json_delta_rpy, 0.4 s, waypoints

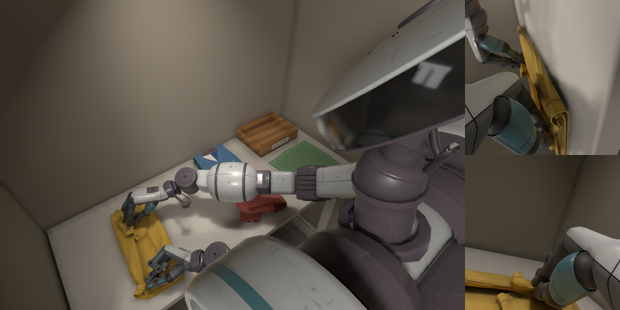R 709 194 824, 7 64 -77, 45 67 59, 0, tips 20 49 154, 32 61 154, 5 61 155. L 476 238 810, 9 91 -40, -100 10 0, 0, tips 21 -44 154, 25 -62 154, 9 -56 78. Base. Camera 1 269 1701, 58 -45 -68, -62 -78 -2

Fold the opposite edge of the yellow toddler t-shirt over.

{"right": {"position": {"x": -0.2, "y": -1.4, "z": 2.2}, "thumb": {"thumb_x": 2.0, "thumb_y": 6.0, "thumb_z": -3.0}, "index": {"index_x": -2.0, "index_y": 1.0, "index_z": -1.0}, "middle": {"middle_x": 0.0, "middle_y": 5.0, "middle_z": -1.0}}, "left": {"position": {"x": -0.1, "y": 0.0, "z": -0.1}, "thumb": {"thumb_x": 1.0, "thumb_y": -11.0, "thumb_z": -4.0}, "index": {"index_x": 1.0, "index_y": 4.0, "index_z": -3.0}, "middle": {"middle_x": 0.0, "middle_y": 1.0, "middle_z": 7.0}}}
